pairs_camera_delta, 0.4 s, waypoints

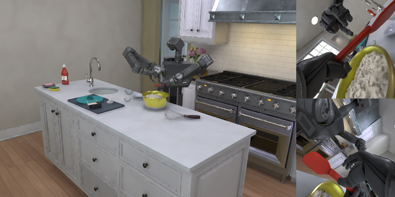R 72 -156 2239, 50 85 17, 84 -52 14, 32, tips 13 17 105, 20 62 105, 5 61 105, -8 33 56, -17 32 50. L 88 -62 2158, -49 87 2, 87 48 10, 0, tips 29 -55 86, 17 -35 53, 4 -34 53, -8 -32 49, -19 -31 46. Base. Camera 711, 2 -96 -29

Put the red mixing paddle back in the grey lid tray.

R: position x=+16 y=+34 z=+8 rotation rx=-0.1 ry=-0.9 rz=-0.9 grip=-1 thumb thumb_x=+0 thumb_y=+0 thumb_z=+0 middle middle_x=+0 middle_y=+0 middle_z=+0 ring ring_x=+0 ring_y=+0 ring_z=+0 little little_x=+0 little_y=+0 little_z=+0 | L: position x=+0 y=+0 z=+0 rotation rx=+0.1 ry=+0.0 rz=+0.0 thumb thumb_x=+0 thumb_y=-1 thumb_z=+0 index index_x=+1 index_y=+0 index_z=-1 middle middle_x=+1 middle_y=-1 middle_z=+0 ring ring_x=+0 ring_y=-1 ring_z=-1 little little_x=-1 little_y=-5 little_z=-4 | base forward=+0 left=+0 turn_left=+0.0
